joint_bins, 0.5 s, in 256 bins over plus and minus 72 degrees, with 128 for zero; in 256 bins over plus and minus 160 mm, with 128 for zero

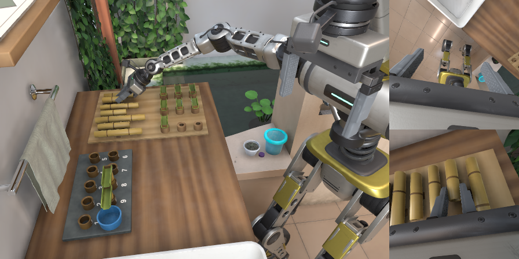R joints 62 83 -95 53 -44 14 -32, 441 -750 36, 69 -34 -64, -45 -89 0, 22. L joints 159 12 -133 68 -24 105 -143, 389 109 480, 0 0 -100, 0 -100 0, 110. Torso joints 392. Base. Camera 737 333 748, -40 -66 -64, -85 53 -2

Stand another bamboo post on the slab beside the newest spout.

153 135 124 145 47 152 208 23 128 128 128 128 128 128 128 255 128 128 128 128
